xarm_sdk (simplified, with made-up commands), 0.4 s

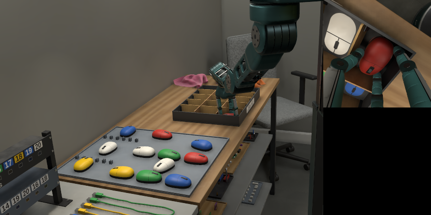R 166 -602 40, -9 -6 -99, 34 94 -9, 64, tips 0 -37 161, 38 22 164, -35 20 164. Base. Camera 291 1182 701, 9 -94 -32, -99 -7 -7
arm.set_servo_cartesian([166.3, -602.4, 40.0, -175.0, -3.6, 159.7])
arm.set_gripper_position(371)
arm.move_thumb(0.0, -37.5, 160.6)
arm.move_index(38.2, 22.0, 164.0)
arm.move_middle(-34.7, 20.0, 164.3)
base.move(0.0, 0.0, 0.0)

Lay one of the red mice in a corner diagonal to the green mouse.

arm.set_servo_cartesian([166.4, -602.5, 40.0, -175.0, -3.6, 159.8])
arm.set_gripper_position(379)
arm.move_thumb(0.0, -38.4, 160.6)
arm.move_index(36.7, 19.6, 164.0)
arm.move_middle(-37.1, 21.0, 164.2)
